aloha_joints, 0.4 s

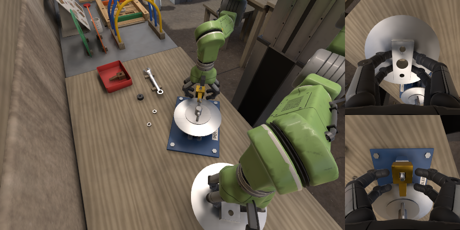R joints -34 -26 25 106 131 133 23, 296 -50 890, -1 0 -100, -79 62 1, 48, tips 19 -32 131, 18 32 131, -18 32 131, -18 -32 131. L joints 16 -10 54 66 125 142 -111, 476 314 975, 0 0 -100, 78 -63 0, 35, tips 19 25 146, 18 -26 146, -18 -26 146, -18 25 146. Torso joints 832. Base. Camera 635 324 1416, -29 -52 -80, -87 49 0
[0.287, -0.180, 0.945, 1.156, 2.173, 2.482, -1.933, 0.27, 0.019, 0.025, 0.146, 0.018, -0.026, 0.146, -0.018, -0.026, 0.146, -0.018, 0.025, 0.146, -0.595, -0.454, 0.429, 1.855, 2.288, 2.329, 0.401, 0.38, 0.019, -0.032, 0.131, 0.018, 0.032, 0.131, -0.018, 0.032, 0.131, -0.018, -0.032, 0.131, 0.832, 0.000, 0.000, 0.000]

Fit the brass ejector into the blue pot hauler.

[0.287, -0.184, 0.953, 1.156, 2.167, 2.490, -1.938, 0.16, 0.019, -0.012, 0.128, 0.017, 0.026, 0.111, -0.017, 0.026, 0.111, -0.017, -0.026, 0.112, -0.596, -0.491, 0.513, 1.876, 2.199, 2.454, 0.314, 0.34, 0.019, -0.029, 0.131, 0.018, 0.028, 0.131, -0.018, 0.028, 0.131, -0.018, -0.028, 0.131, 0.833, 0.000, 0.000, 0.000]
